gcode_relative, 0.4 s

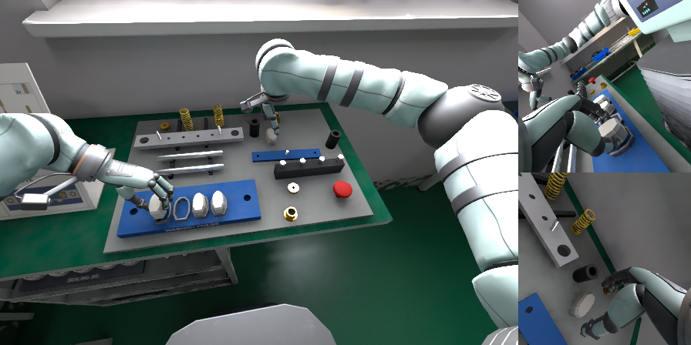R 621 -130 77, -15 -22 -96, 98 9 -17, 63, tips 13 2 105, 20 78 105, 5 77 105. L 412 148 73, -20 -15 -97, -3 99 -15, 21, tips 13 -20 104, 20 -53 106, 5 -54 105. Base. Head -9 41. Camera 202 -13 455, 56 -12 -82, -16 -99 4

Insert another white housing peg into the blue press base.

T1 G91 G1 X0.0 Y0.0 Z0.0 A0.0 B0.0 C0.0 S63.5
T2 G91 G1 X0.4 Y-0.8 Z-10.8 A0.9 B-0.6 C0.1 S5.9
